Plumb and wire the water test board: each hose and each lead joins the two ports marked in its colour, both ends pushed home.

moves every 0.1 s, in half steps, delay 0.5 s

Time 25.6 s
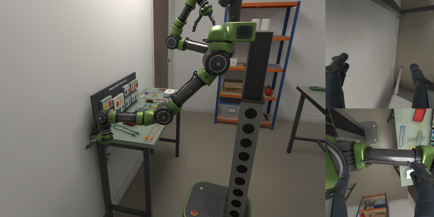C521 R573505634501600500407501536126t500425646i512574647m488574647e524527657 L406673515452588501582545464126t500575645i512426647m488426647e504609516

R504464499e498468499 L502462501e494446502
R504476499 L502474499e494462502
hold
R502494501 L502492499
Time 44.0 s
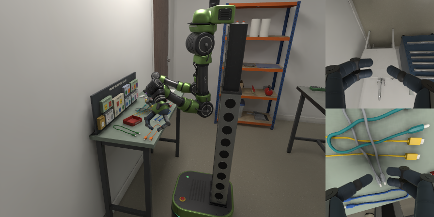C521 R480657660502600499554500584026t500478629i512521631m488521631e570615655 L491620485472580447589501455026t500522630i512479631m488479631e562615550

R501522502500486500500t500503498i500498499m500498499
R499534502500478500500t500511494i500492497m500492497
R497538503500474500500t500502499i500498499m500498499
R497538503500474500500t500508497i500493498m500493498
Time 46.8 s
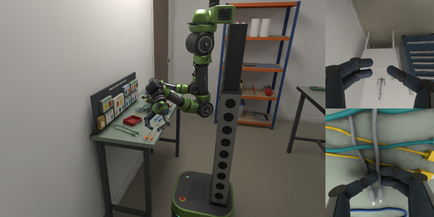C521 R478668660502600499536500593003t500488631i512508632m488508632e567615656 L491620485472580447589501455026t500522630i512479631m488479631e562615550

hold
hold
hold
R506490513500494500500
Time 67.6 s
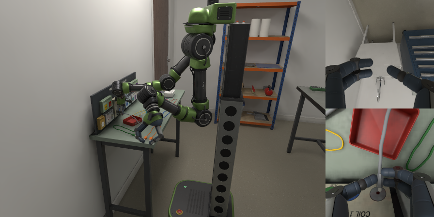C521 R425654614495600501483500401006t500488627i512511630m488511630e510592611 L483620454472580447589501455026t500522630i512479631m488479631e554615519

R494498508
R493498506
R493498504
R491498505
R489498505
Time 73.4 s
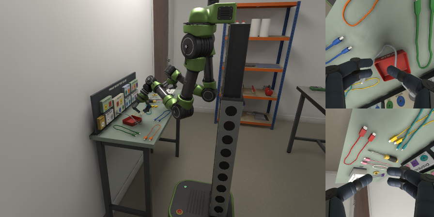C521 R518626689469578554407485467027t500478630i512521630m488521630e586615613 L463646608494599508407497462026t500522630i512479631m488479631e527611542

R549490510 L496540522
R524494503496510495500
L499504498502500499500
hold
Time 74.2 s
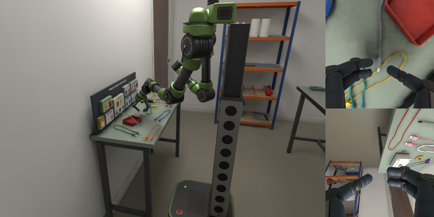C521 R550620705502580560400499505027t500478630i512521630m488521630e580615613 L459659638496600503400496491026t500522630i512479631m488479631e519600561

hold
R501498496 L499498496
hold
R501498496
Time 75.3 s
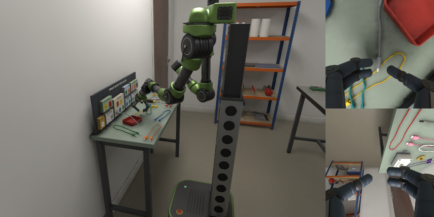C521 R550621704503580560400499506027t500478630i512521630m488521630e580615613 L459659638497600503400497491026t500522630i512479631m488479631e519600561

L501516498i500499501m500499501
L510506497
L516500497
L518498499
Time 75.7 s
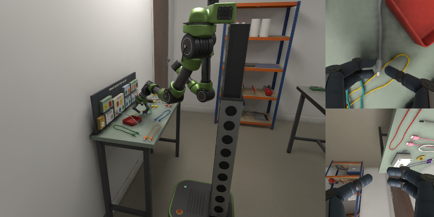C521 R550621704503580560400499506027t500478630i512521630m488521630e580615613 L459664639496600503400496491018t500518628i512483630m488483630e519600562

L515498500
L508504500
L506510498
L503510497
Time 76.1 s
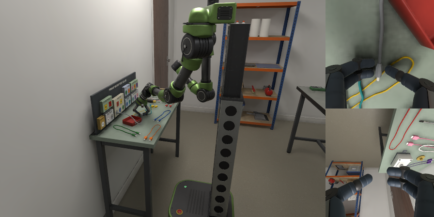C521 R550621704503580560400499506027t500478630i512521630m488521630e580615613 L460667639496600504400496491019t500518630i512482630m488482630e519600562

L501508498
hold
Lt500501500
hold
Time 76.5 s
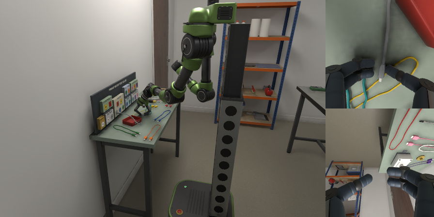C521 R550621704503580560400499506027t500478630i512521630m488521630e580615613 L462668639496600504400496491019t500519630i512482630m488482630e520600562

hold
Lt500496501i500504501m500505500
hold
Lt500496501i500504501m500505500
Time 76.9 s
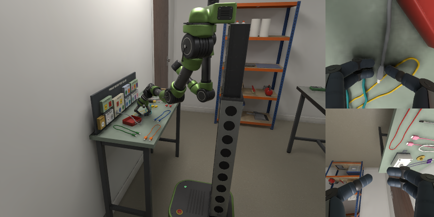C521 R550621704503580560400499506027t500478630i512521630m488521630e580615613 L462668639495600503400496491019t500519629i512482630m488482630e520600562

Lt500496500i500504500m500505500
Lt500499499i500501499m500501499
Lt500494496i500503498m500505497
Lt500490494i500506497m500508495
Lt500488493i500508496m500510495
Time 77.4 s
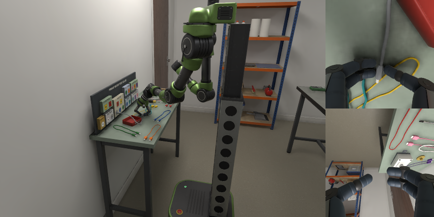C521 R550621704503580560400499506027t500478630i512521630m488521630e579615613 L462668639495600504400496491012t500515629i512486630m488486631e520600562

Lt500490494i500507497m500509496
L501502498
Lt500491495
hold
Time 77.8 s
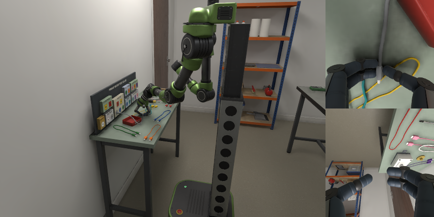C521 R550621704503580560400499506027t500478630i512521630m488521630e579615613 L462669639496600504400496491007t500512627i512489629m488488630e520600562

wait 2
L501494498
L501478498
L501448498
L501412498
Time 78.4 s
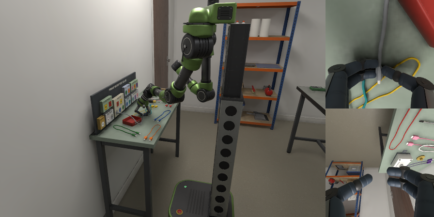C521 R550620704503580560400499506027t500478630i512521630m488521630e580615613 L462669639496600504400496491006t500511627i512489629m488488629e520600562

L501410498
L503440497
hold
hold
hold
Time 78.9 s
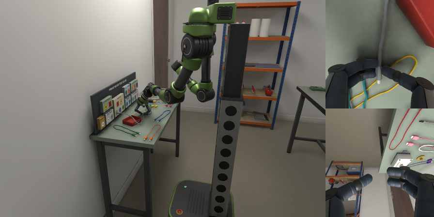C521 R550621704503580560400499506027t500478630i512521630m488521630e580615613 L462665639496600504400496491006t500511627i512489629m488488630e520600562

L498472492500498500500
L490446482500496500500
L477420459502482499500
L463410434499464498500
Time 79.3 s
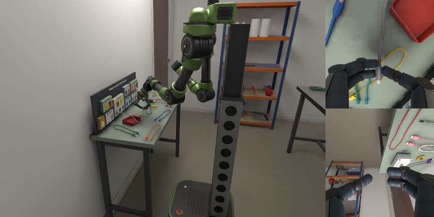C521 R550620704503580560400499506027t500478630i512521630m488521630e580615613 L462654639496600504400496491006t500511627i512489629m488488630e521601561

L447414407499444498500
L436428392499430498500
L430452379501420498500
L426472372501416498500
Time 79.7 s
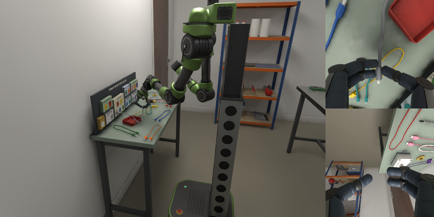C521 R550621704503580560400499506027t500478630i512521630m488521630e579615613 L461650638496600504401496490006t500511627i512489629m488487630e520601561

L424492371502416499500
L422508373502420501500
L420538394502426501500
L422566421499434498500
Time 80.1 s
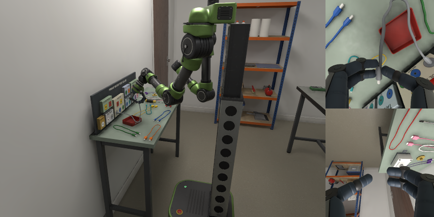C521 R550621704503580560400499506027t500478630i512521630m488521630e580615613 L453636625496600503407497463006t500511627i512489629m488487630e517601558

L425590458499450496500
L431596487499468496500
L443578505499484498500
L457552509
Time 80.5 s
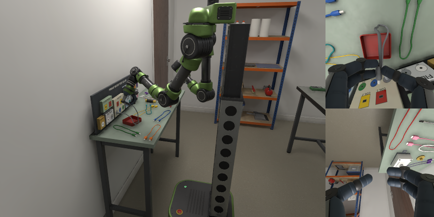C521 R550620704503580560400499506027t500478630i512521630m488521630e580615613 L438634601495600503440499420006t500511627i512489629m488488630e508601552

L475524506501498502500
hold
L498500501
hold
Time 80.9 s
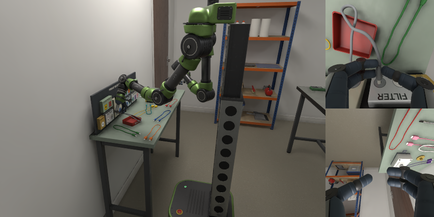C521 R550620704503580560400499506027t500478630i512521630m488521630e580615613 L425649594497600501465500406006t500511627i512489629m488488630e498595554

hold
hold
hold
L498498501500504500500
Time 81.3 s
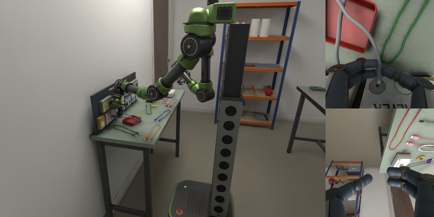C521 R550621704503580560400499506027t500478630i512521630m488521630e580615613 L421654595496600501467500406006t500511627i512489629m488488630e495592556

L495498504500506500500
L493498504
L492498502
L490498503
L490498501
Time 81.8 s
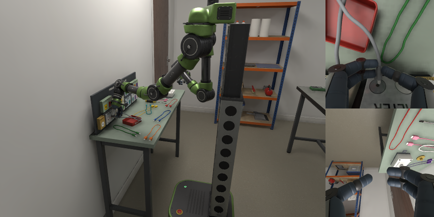C521 R550621704503580560400499506027t500478630i512521630m488521630e580615613 L420654595496600501467500406006t500511627i512489629m488488630e495592556

L488498502
L486498502
L488496502
hold
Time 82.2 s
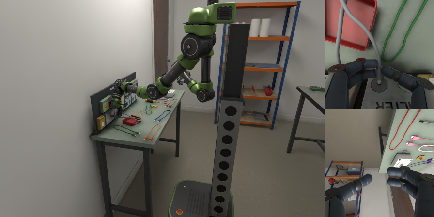C521 R550621704503580560400499506027t500478630i512521630m488521630e580615613 L419654596496600501464500407006t500511627i512489629m488488630e493590557

hold
hold
hold
hold
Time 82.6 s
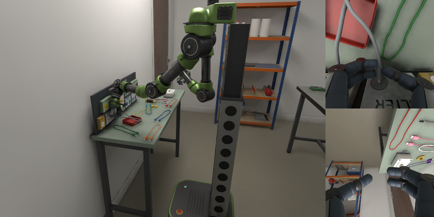C521 R550620704502580560400499506027t500478630i512521630m488521630e580615613 L418654597496600501464500407006t500511627i512489629m488488630e492588558

hold
L488496502501500504500t500489493i500510495m500512494
L480494504502500506500t500483487i500515491m500517490
L475494506t500482486i500516490m500518489
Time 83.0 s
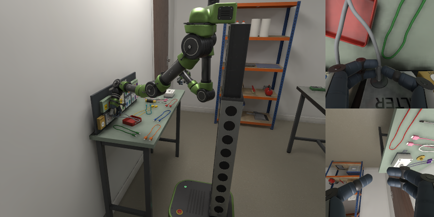C521 R550621704503580560400499506027t500478630i512521630m488521630e579615613 L417654597496600501464500407006t500511627i512489629m488488630e491588558

L473492506502500506500
L473492506
Lt500483488
L490494501
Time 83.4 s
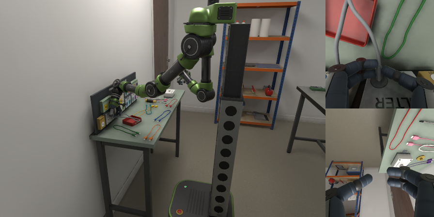C521 R550620704502580560400499506027t500478630i512521630m488521630e579615613 L417654597496600501464500407005t500511626i512489629m488488630e491588558

L506494498
L511496497
L511496497
L508496498
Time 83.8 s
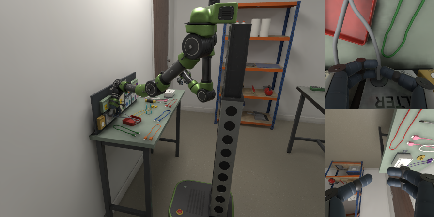C521 R551620704502580560400499506027t500478630i512521630m488521630e579615613 L416654597493600501464499407004t500509625i512489629m488488630e491587559

L502496499t500485490i500514492m500517489
Lt500483488i500516491m500519488
hold
hold
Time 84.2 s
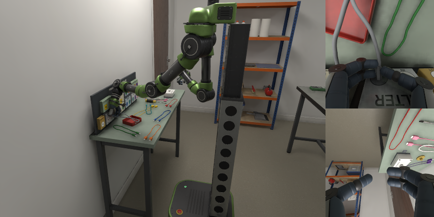C521 R549621704503580560400499506027t500478630i512521630m488521630e579615613 L415654597493600502464499407004t500509625i512489629m488488631e492589557

hold
R482502497502488499500 L501498498
R463506494502474499500 L499498498t500489493i500510494m500513492
R431512487493460498500 Lt500502500i500499499m500501497
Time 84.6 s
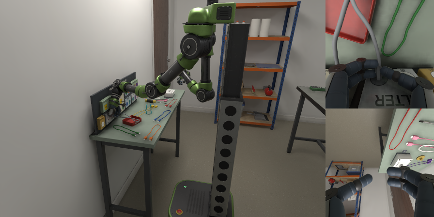C521 R550620704503580560400499506027t500478630i512521630m488521630e579615613 L415654597493600502464499407004t500509625i512489629m488488631e492588558

R403516477487448498500 Lt500511504i500491501m500492499
R384518460482436495500 L501498498t500512504i500490501m500491499
R376520441481428493500 L503494497t500511503i500490501m500491500
R378518426483422493500 L508480493t500505502i500496501m500496501
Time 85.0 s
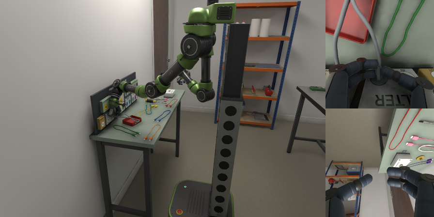C521 R548621704501580560400499502027t500478630i512521630m488521630e580615612 L415654597493600502464499407004t500510625i512489629m488488631e492588558

R382516414485420492500 L515462487t500501500
R389516402486420489500 L525452463500494500500m500501500
R396514391486420489500 L537450437501490502500m500501500
R406514382488420487500 L547458407504484505500
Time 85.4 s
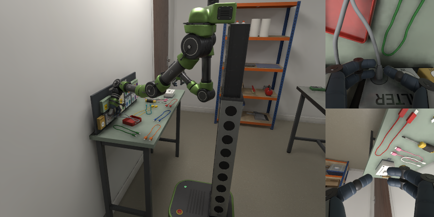C521 R534623701487583554403500476027t500478630i512521630m488521630e580615614 L415654597493600502464499407019t500518628i512483630m488482630e492588558

R414514373490420486500 L554468388505482511500
R424514366493422485500 L560474373508480519500
R431512362495422485500 L566476365510480526500
R441514359497422484500 L571474353511476530500
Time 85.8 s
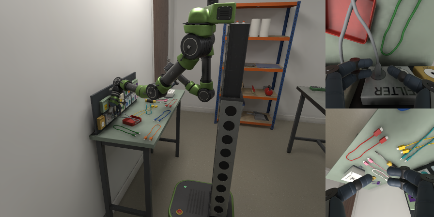C521 R512627687471589535424501435027t500478630i512521630m488521630e582615616 L417649595493600502465499406027t500523629i512479631m488478631e494591556

R451514356497420484500 L574472344512468534500
R464514352499420484500 L577472339510460534500
R478514350501420483500 L578472337510454533500
R493516352504418484500 L578472337507450531500
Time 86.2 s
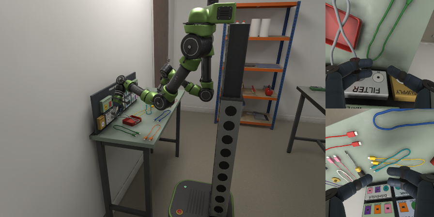C521 R497630666468593515461502408027t500478630i512521630m488521630e582616619 L425643578486599504475500403027t500523629i512479631m488479631e506604543

R507518356506418484500 L578472337507446529500
R521520360508418485500 L576472337504442528500
R531520366511418486500 L570470337504438526500
R528520371511422488500 L557470335501436523500
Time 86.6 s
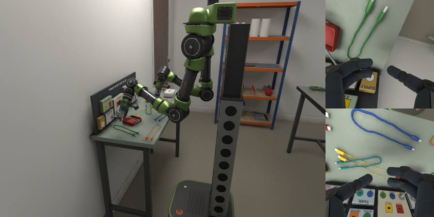C521 R487633638475597499513503401027t500478630i512521630m488521630e581616622 L439638549464593507494505400027t500523629i512479631m488479631e533615521

R520522379512428490500 L544472332498434520500
R505518398508444493500 L541472331494436514500
R491514421507460494500 L548474331491438511500
R488508453503478497500 L559474334489442503500
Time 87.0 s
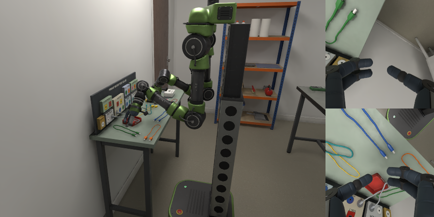C521 R488635616485599495553503415027t500478630i512521630m488521630e581616624 L450633524449586499521510403027t500523629i512479631m488479631e549616513

L569474341485444498500
R500500494 L581474359485450492500
L585476380487456485500
R502498501498500501500 L577480410493462483500
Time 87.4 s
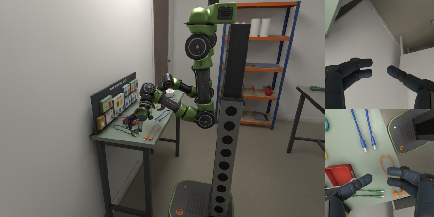C521 R491639593494600498585504448027t500478630i512521630m488521630e578616625 L460627492444579476557515419027t500523629i512479631m488479631e560615514

L560484436499468484500
L537490464501478489500
R502500499
hold
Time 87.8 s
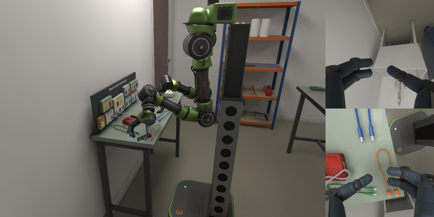C521 R490640589495600499589504454027t500478630i512521630m488521630e576616624 L470623468454577456577510437027t500523629i512479631m488479631e559615518

hold
hold
hold
hold
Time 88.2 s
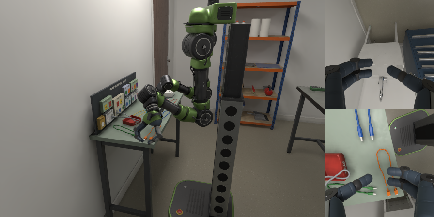C521 R490640589495600498589504454027t500478630i512521630m488521630e576616624 L482620455471580447589502454027t500523629i512479631m488479631e554615519

R502500501
R501500504 L502500501
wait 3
B500499500
B500490500
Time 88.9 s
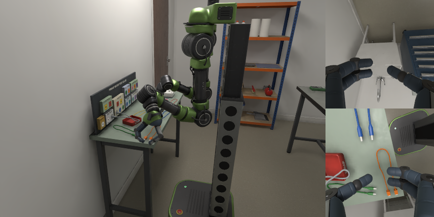C521 R490640589495600498589504454027t500478630i512521630m488521630e577616624 L482620454472580447589501455027t500523629i512479631m488479631e554615519

B500475500
L504496507500500500500 B500461500
B500453500
B500454500
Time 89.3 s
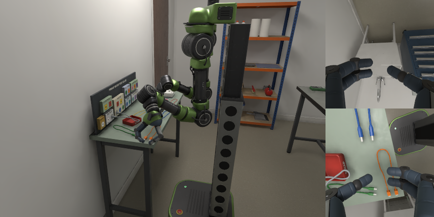C521 R490640589495600498589504454027t500478630i512521630m488521630e577616624 L482621454472580447589501454027t500523629i512479631m488479631e554615519

B500463500
L499504490 B500480500
hold
hold
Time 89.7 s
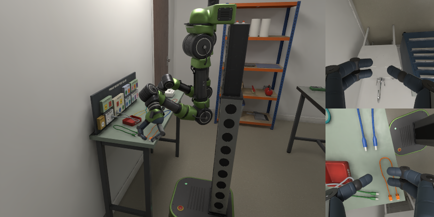C521 R493640604495600498589504454027t500478630i512521630m488521630e581616639 L486621469472580447589501455027t500523629i512479631m488479631e558615533

hold
hold
hold
hold
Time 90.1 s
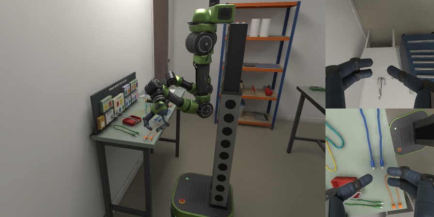C521 R497640617495600497589503454027t500478630i512521630m488521630e583616649 L489620482472580446589501454027t500523629i512479631m488479631e560615544

hold
hold
hold
hold
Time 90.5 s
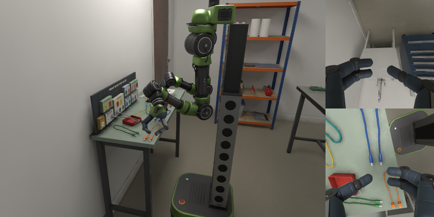C521 R496640613495600498589504454027t500478630i512521630m488521630e583616648 L489621478472580447589501455027t500523629i512479631m488479631e560615543

hold
hold
R503518503
R503540503
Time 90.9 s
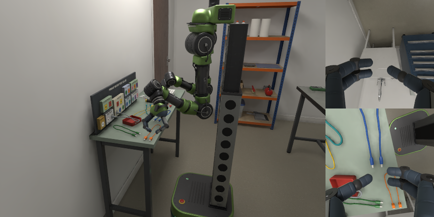C521 R496640614495600498589504454027t500478630i512521630m488521630e583616649 L489621479472580447589501454027t500523629i512479631m488479631e560615543

R502566501
R504582501
R505578503
R505566503
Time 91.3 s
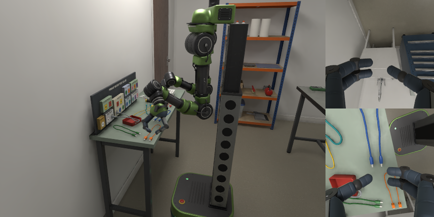C521 R496641614495600498589504454027t500478630i512521630m488521630e583616649 L489621479472580447589501455027t500523629i512479631m488479631e560615543

R503540503
hold
hold
hold
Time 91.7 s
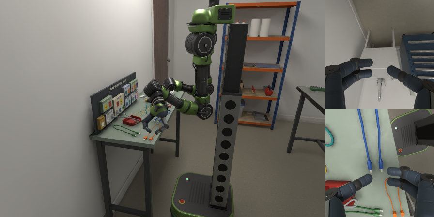C521 R496653614495600498589503454027t500478630i512521630m488521630e587616651 L489621479472580447589501454027t500523629i512479631m488479631e560615543

hold
R503516497
R504534493500498500500
R504542493
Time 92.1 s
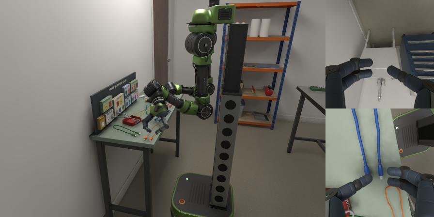C521 R496659614495600498589503454027t500478630i512521630m488521630e588616652 L489621479472580447589501454027t500523629i512479631m488479631e560615543

R503540497
R500530500
R499524502
R499518502
R499514502
